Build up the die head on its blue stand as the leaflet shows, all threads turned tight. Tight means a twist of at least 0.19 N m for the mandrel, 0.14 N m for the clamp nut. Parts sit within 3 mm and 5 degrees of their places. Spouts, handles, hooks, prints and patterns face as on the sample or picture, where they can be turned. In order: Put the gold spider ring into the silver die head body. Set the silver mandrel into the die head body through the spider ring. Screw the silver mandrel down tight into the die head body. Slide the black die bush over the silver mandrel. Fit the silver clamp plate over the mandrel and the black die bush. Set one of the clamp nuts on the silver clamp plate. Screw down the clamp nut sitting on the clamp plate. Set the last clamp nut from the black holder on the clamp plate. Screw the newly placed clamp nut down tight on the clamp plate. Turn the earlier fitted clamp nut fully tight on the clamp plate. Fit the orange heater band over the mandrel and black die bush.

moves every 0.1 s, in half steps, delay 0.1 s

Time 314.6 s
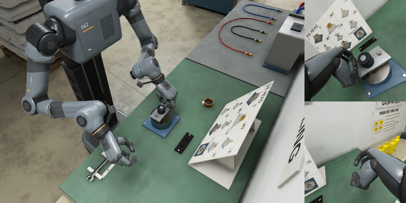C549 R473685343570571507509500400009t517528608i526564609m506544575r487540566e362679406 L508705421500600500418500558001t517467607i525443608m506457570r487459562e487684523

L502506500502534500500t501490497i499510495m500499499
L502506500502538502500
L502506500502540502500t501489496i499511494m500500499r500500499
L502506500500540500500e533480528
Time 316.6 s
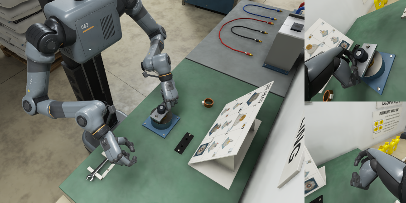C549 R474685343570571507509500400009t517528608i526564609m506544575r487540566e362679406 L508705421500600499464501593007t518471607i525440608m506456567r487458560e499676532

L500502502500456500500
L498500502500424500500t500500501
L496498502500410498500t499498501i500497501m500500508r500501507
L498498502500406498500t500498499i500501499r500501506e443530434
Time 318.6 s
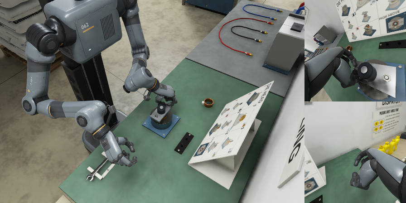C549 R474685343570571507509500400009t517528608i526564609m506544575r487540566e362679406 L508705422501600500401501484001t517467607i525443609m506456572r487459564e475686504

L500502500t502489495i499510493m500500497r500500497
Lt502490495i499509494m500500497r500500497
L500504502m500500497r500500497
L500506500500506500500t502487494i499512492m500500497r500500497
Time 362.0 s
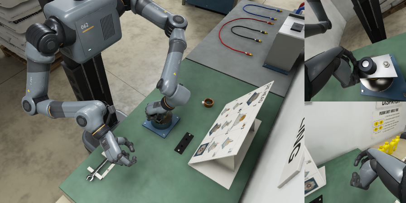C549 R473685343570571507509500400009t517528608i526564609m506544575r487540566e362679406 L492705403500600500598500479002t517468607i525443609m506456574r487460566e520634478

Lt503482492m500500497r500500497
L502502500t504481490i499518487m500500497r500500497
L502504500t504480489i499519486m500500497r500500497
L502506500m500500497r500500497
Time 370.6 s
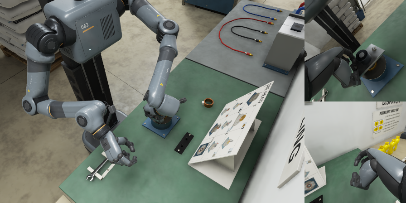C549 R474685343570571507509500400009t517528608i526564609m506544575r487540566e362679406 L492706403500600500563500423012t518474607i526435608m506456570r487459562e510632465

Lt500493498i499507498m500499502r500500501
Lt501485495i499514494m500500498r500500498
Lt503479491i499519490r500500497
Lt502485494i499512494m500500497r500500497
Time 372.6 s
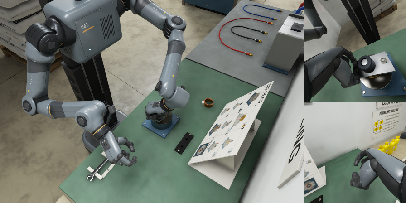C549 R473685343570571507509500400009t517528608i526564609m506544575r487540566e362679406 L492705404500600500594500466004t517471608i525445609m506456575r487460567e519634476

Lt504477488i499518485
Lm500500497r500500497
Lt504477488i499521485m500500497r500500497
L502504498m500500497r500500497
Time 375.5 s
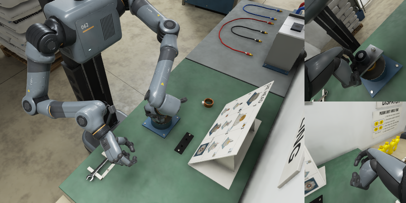C549 R474685343570571507509500400009t517528608i526564609m506544575r487540566e362679406 L492706404500600500563500422013t518475608i526434609m506457570r487459562e510632465

Lt499499500i500501500r500500504
Lt500490497i499510497m500500501r500499500
Lt502482493i499517492m500500497r500500497
Lt503479491i499519490r500500497
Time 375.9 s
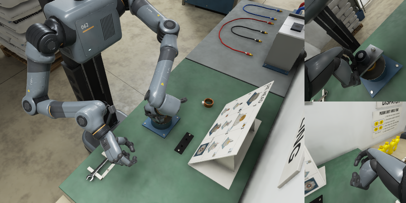C549 R474685343570571507509500400009t517528608i526564609m506544575r487540566e362679406 L492706404500600500563500422003t518468605i525441606m506456573r487459565e510632465

Lt499504502i500494503m500500502r500501502
L498500500500482500500t499505503i500493504
L498498500500458500500t499507503i501491504r500500503
L500498500498442500500i500494502
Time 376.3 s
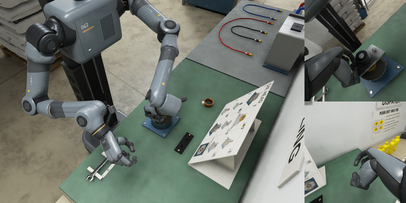C549 R474685343570571507509500400009t517528608i526564609m506544575r487540566e362679406 L492706404500600500573500432009t517471608i526436609m506456575r487460566e512633468

L500502500498440500500t500504501
L500502500500458500500
L500502500500480500500t501501500
hold
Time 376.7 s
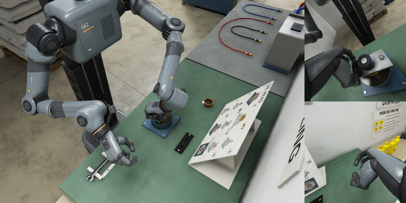C549 R474685343570571507509500400009t517528608i526564609m506544575r487540566e362679406 L492705404501600500590500457013t517475608i526433609m506456575r487460567e517634473

Lt500499500i500500501
hold
Lt500498500i500501501
hold
Li500501500
Lt500499499
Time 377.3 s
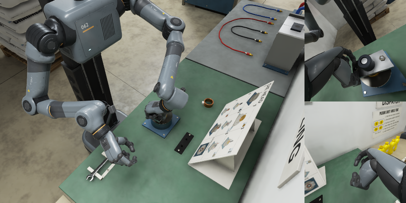C549 R474685343570571507509500400009t517528608i526564609m506544575r487540566e362679406 L492705404500600500591500458011t517473608i526435609m506456575r487460567e517634474

hold
hold
hold
hold
Li500501500
hold
hold
hold
hold
hold
hold
hold
hold
hold
hold
Li500499500
hold
hold
hold
Li500500501
hold
hold
hold
hold
Li500499501
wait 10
Li500499500
hold
hold
hold
Li500499501
hold
hold
hold
hold
hold
L500502500
L500504500
L500506500
hold
L500506500500516500500
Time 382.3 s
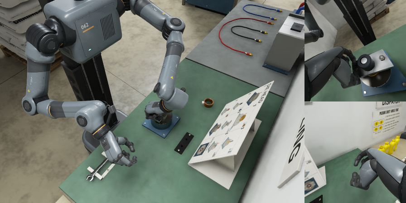C549 R474685343570571507509500400009t517528608i526564609m506544575r487540566e362679406 L492706404500600500591500458010t517472607i526436608m506456575r487460567e517634474

L502506500500536500500e481492474
L502506502500548500500
L502504502500550500500i500498502
L504504502500538498500
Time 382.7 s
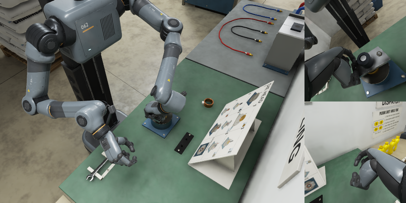C549 R473685343570571507509500400009t517528608i526564609m506544575r487540566e362679406 L492706404499600500577500436009t517472607i526436608m506456575r487460567e512633468

Lt500500501
Li500498502
L504504500500500500500
hold
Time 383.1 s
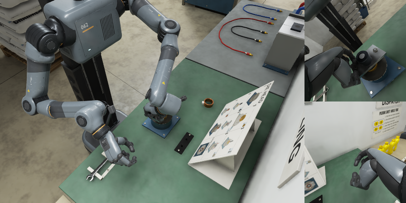C549 R473685343570571507509500400009t517528608i526564609m506544575r487540566e362679406 L492706404500600500568500427009t517472607i526435609m506456575r487460567e511633467

Li500498502
L502502500
L502498500t500501500
L502498498500486500500
L500498498498464500500
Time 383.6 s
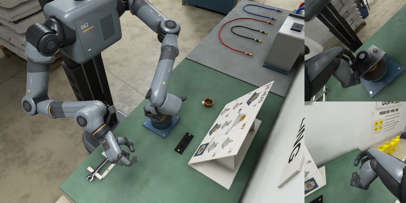C549 R474685343570571507509500400009t517528608i526564609m506544575r487540566e362679406 L492705404500600500568500427010t517472608i526435610m506456575r487460567e511633467

L500500500498450500500
L500502500498448500500i500500501e530500537
L500502500500464502500i500501500
L500502500500484502500
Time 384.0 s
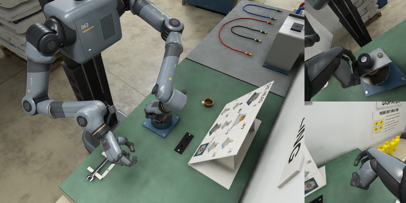C549 R474685343570571507510500400009t517528608i526564609m506544575r487540566e362679406 L492705404501600500589499455011t517473608i526435610m506456575r487460567e517633473

Li500500499
Lt500499500i500502499
Lt500495500i499506499
hold
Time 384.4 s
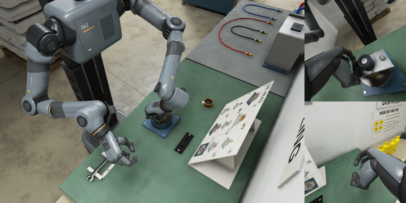C549 R474685342570571507509500400009t517528608i526564609m506544575r487540566e362679406 L492705403500600500591500458009t517472608i525436609m506456575r487460567e517633474

L500500500i500505500
Li500505500
Lt500503500i500505500
Lt500501499i500501499
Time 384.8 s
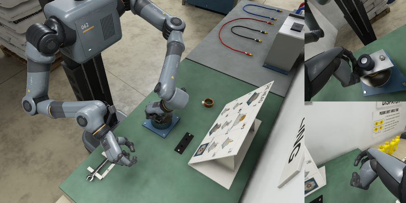C549 R474685343570571507509500400009t517528608i526564609m506544575r487540566e362679406 L492705403500600500591500458002t517468608i525443609m506456575r487460567e517633474

Lt501490495i499508494m500500498r500500498
Lt503482491i499515488m500500497r500500497
Lt502485493i499514490m500500497r500500497
Lt503485493i499516490m500500497r500500497
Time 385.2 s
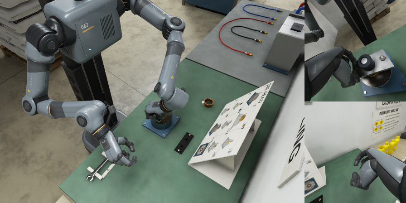C549 R474685343570571507509500400009t517528608i526564609m506544575r487540566e362679406 L492705403500600500591500458001t517468606i525443609m506456573r487460565e517633474

Lt503482491i499517487m500500497r500500497
L502504500t504480490i499519486m500500497r500500497
L500506500t504480489i499520485m500500497r500500497
L500508500m500500497r500500497
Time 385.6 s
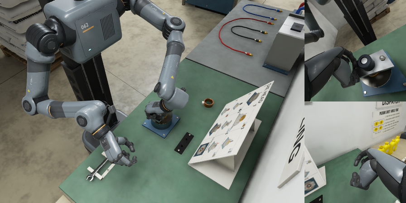C549 R474685343570571507509500400009t517528608i526564609m506544575r487540566e362679406 L492705403500600500591500458001t517467607i525443609m506456569r487460561e517633474

L502508500500514500500m500500497
L502508500502536500500m500500497r500499498
L502506500502550498500
L502506500500552498500
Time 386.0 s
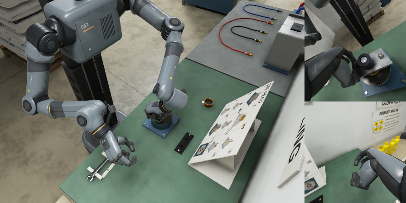C549 R474685343570571507509500400009t517528608i526564609m506544575r487540566e362679406 L492705404500600500585500448001t518467606i525443609m506456565r487459558e515634471

L502506502500538500500t502481490m500499499r500499499
hold
hold
hold
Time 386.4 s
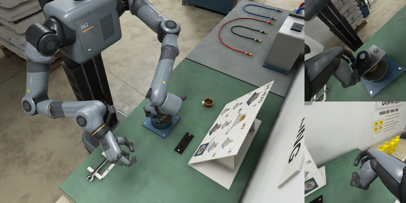C549 R473685343570571507509500400009t517528608i526564609m506544575r487540566e362679406 L492705404500600499569500428002t519467607i525443609m506455564r487458557e512633467

L504506500502514500500
L504506500502526500500e486492484
L504506500500530498500
L504506500500528498500
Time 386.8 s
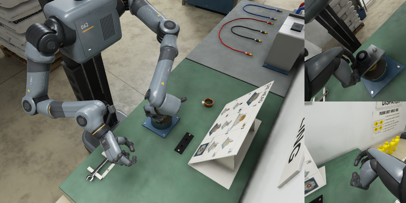C549 R473685343570571507509500400009t517528608i526564609m506544575r487540566e362680406 L492705404500600500561500421002t519468607i525443609m506455564r487458557e510632465

L504506500500520500500
hold
hold
Lt500484492i499516488r500499500
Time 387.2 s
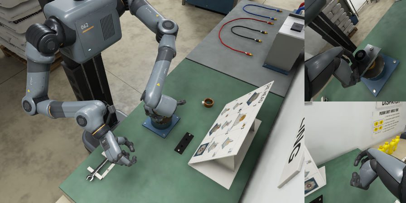C549 R474685343570571507509500400009t517528608i526564609m506544575r487540566e362680406 L492705404500600500553500415002t519468607i525442609m506455564r486457557e509632464

Lt500494498i500506497r500499500
Lt500501500i500499500r500501500
Lt500502500i500499500r500501500
Lt500503500i500498500
Lt500503500i500497500
Lt500506501i501492501m500500502r500500502
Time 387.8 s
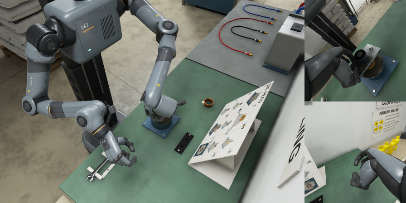C549 R474685343570571507509500400009t517528608i526564609m506544575r487540566e362680406 L492706404500600500552500415006t519470607i525441608m506455564r487458557e509632464

L500502500t499503501i501491501m500501505r500501505
Li501491501m500500506r500502506
Lt499500500m500500506r500501506
Lt498500500m500500505r500500505
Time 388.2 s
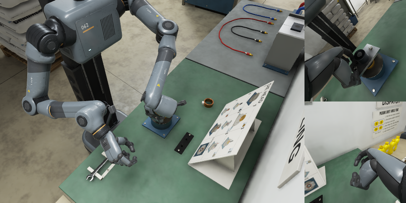C549 R474685343570571507509500400009t517528608i526564609m506544575r487540566e362680406 L492706404500600500552500415013t518473608i526432608m506456570r487460563e509632464

Lt499499500m500501505
Lt500495499i500504499m500500501r500500501
Lt501490497i499509497m500500497r500500497
Lt502487495i499513495
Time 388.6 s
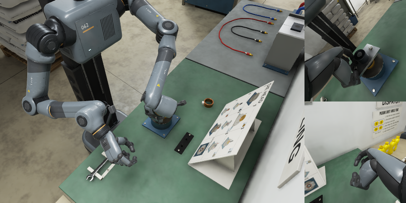C549 R474685343570571507509500400009t517528608i526564609m506544575r487540566e362680406 L492706404500600500552500415009t517470607i526434608m506456573r487460566e509632464

Lt500505501i500498502m500500502r500500502
Lt499508502m500500504
L498496502502498500500t499509502i500494503
L500492502502492498500
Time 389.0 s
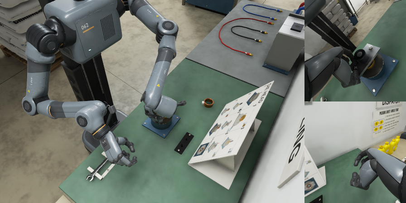C549 R474685343570571507509500400009t517528608i526564609m506544575r487540566e362680406 L492706404500600500553500415011t517473607i526435609m506456575r487460567e509632464

L500482498502484498500t500501501
L500470498502476498500t500498500
L500462500504470496500i500501500
L500456500507464495500
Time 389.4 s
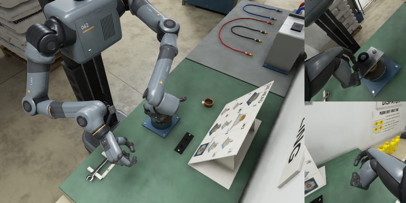C549 R474685342570571507509500400009t517528608i526564609m506544575r487540566e362680406 L492701404502600502563501423013t517474608i526434609m506456575r487460567e510631465

L498452500508462497500
L498450498506462497500e519472512
L500452498507462495500
L500452498507462495500
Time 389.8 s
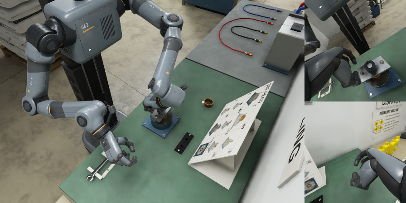C549 R474685343570571507509500400009t517528608i526564609m506544575r487540566e362679406 L492689404504599509584501446011t517473608i526435609m506456575r487460567e515625468

L500454500506462497500
L502454500506460497500
L508464503508462499500t500506500i500494500
L513474505508462499500t500512501i501488500
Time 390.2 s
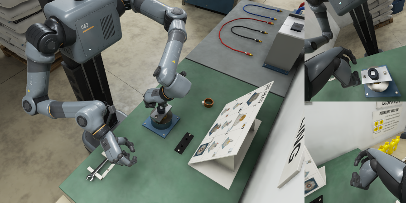C549 R474685343570571507509500400009t517528608i526564609m506544575r487540566e362679406 L493680404504599516596501472013t517474608i526433609m506456575r487460567e519621472

L521488510508462501500t500515506i501484506e521492528
L529498513508462503500t500516512i501483513e522492535
L536510518508462503500t500511511i500490511
L542516521508462503500i500495506
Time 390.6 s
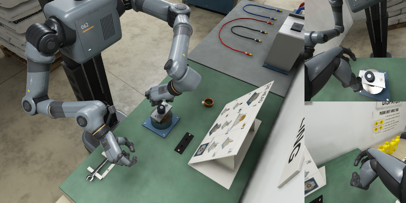C549 R474685343570571507509500400009t517528608i526564609m506544575r487540566e362679406 L498679407497597523600502501043t517493619i527413621m506456575r487460567e524620479

L542520523508462505500
L542520523508462505500t500501501
L542520523508462505500
L542518523508462503500
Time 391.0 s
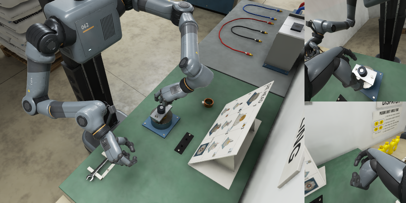C549 R474685343570571507509500400009t517528608i526564609m506544575r487540566e362679406 L506683411488596526597505526045t517495621i527411623m506456575r487460567e527622486

L542520523508462503500e514504538
L542518523508462505500e514498540
L542520523508462505500
L542520523508462503500
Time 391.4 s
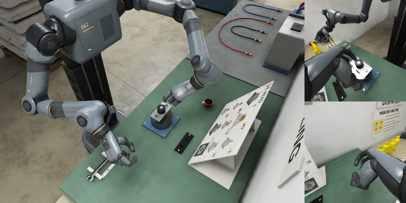C549 R474685343570571507509500400009t517528608i526564609m506544575r487540566e362680406 L516687416476593527583505555045t517495621i527412623m506456575r487460567e531623497

L542518523508462503500
L542520525508462505500
L542518525506462505500
L544520525506462505500
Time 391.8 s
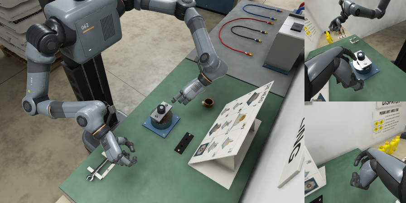C549 R474685343570571507509500400009t517528608i526564609m506544575r487540566e362680406 L524691421466591525564503577045t517496621i527412623m506456575r487460567e533625506

L544518525504462504500
L542520525503462506500e502500540
L542520525503462506500e502498536
L542520525501462506500e500500540
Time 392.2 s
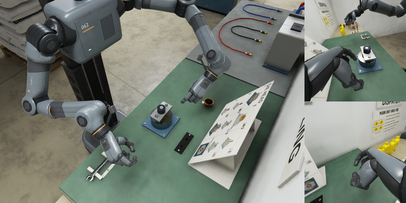C549 R474685343570571507509500400009t517528608i526564609m506544575r487540566e362679406 L532695425457588518543503590045t517496621i527412623m506456575r487460567e533625513

L541520527501462508500e500504538
L541518527499462508500
L541520527499462508500
L539518526497462508500
